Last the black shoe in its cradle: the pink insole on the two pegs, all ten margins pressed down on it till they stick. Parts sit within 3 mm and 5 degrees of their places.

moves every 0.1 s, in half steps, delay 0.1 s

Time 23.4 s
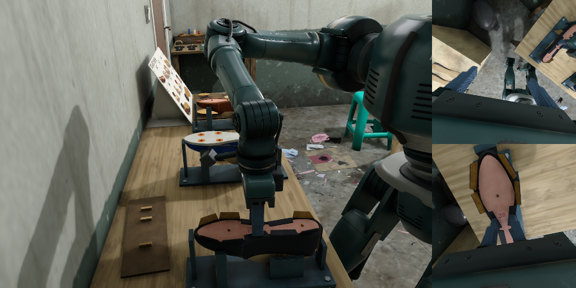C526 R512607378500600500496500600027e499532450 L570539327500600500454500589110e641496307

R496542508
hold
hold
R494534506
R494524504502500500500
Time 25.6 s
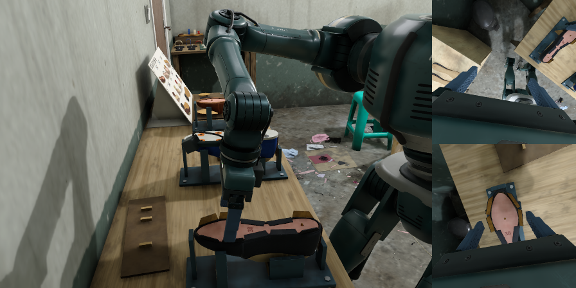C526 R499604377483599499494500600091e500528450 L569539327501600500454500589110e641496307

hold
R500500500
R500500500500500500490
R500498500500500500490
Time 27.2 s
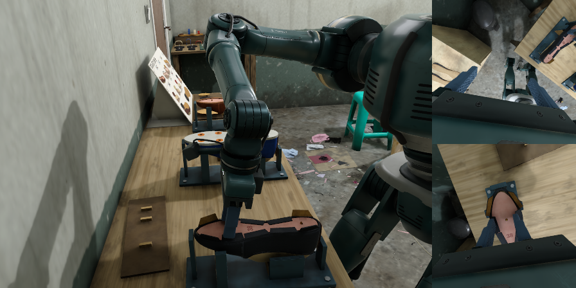C526 R499606377483599499494500600038e500529449 L569539327501600500454500589110e641496307

R500510506
R500522506
R498534508
R498540510504500498500
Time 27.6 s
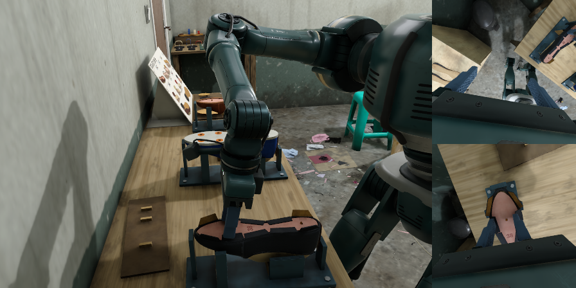C526 R499606377483599498494501600037e500529449 L569539327501600500454500589110e641496307

R498544514
R498544514508500498500
hold
hold
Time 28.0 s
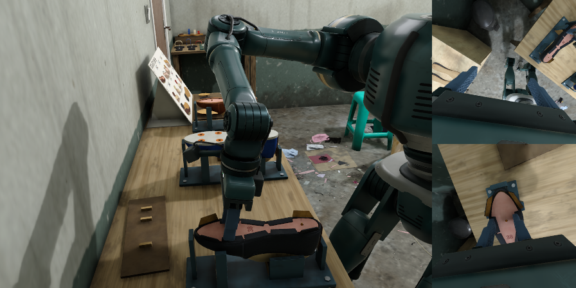C526 R499607377483599497494502600038e500530449 L570539327500600500454500589110e641496307

R498542516508498498500
hold
hold
R498534514
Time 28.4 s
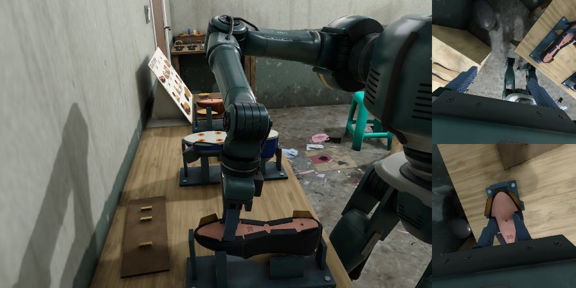C526 R499607377484599497494502600038e500531450 L570539327500600500454500589110e641496307

R498524512506498500500
R496516510
R496508506504500502500
R496500504
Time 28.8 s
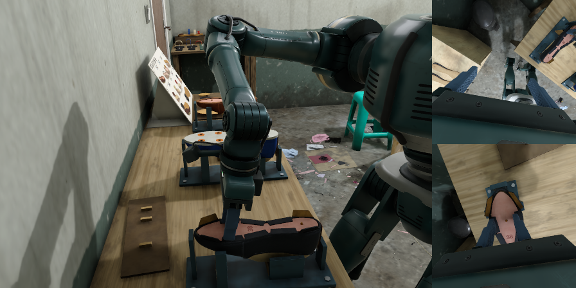C526 R499607377483599498493501600038e500530450 L569539327501600500454500589110e641496307

R496492502502500502540
R492478500502498496540
R486470500502498490540
R476480501502498488539
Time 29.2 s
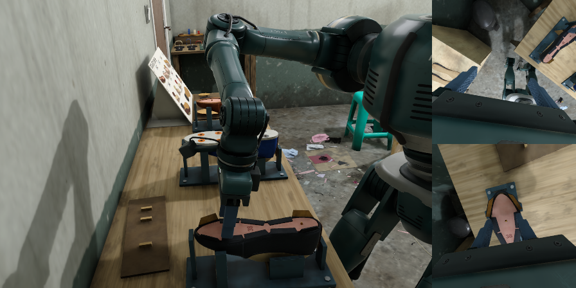C526 R497603377487599499493500600059e500529451 L569539327501600500454500589110e641496308

R472496499502498490534
R482504498
R496502500500500498500
R500500500
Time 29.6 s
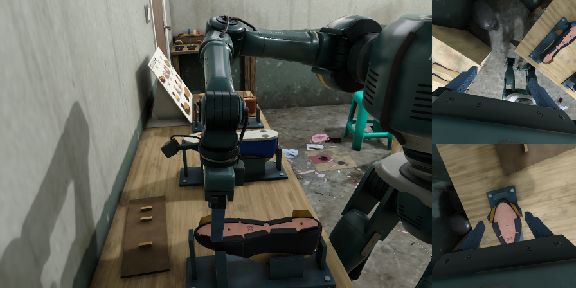C526 R493602377491600499492500600093e499531451 L569539327501600500454500589110e641496307

R500504500
R500514500
R500522500500500500486
R500516500
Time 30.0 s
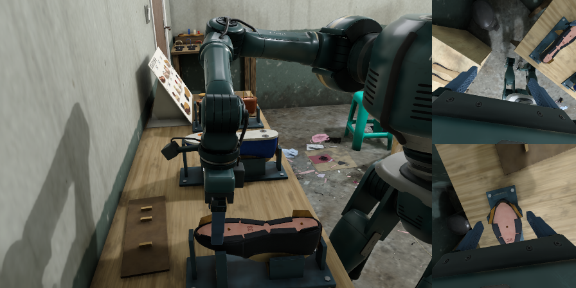C526 R493605377492600499492500600090e499532451 L569539327501600500454500589110e641496307

R500504500500500500477
hold
R500500500500500500490
R500502500500500500490
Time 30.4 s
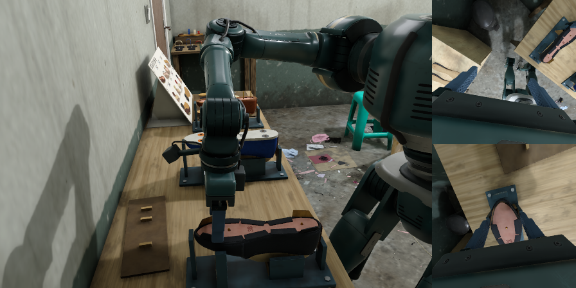C526 R493605377492600499492500600063e499532451 L569539327501600500454500589110e641496307

R500504500500500500490
R500510502500500500489
R502516502502500500490
R502516504502500500492
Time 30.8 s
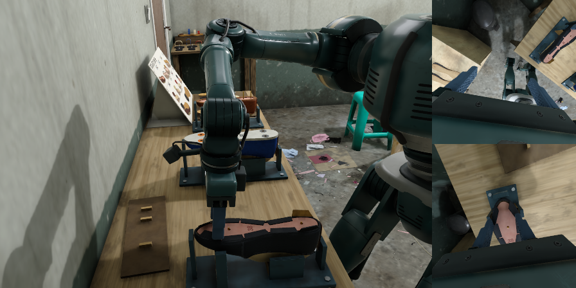C526 R494606377492600499492500600044e499532451 L569539327501600500454500589110e641496307

R502514504
R502524508e500502498
R502536510504500498500
R502542512
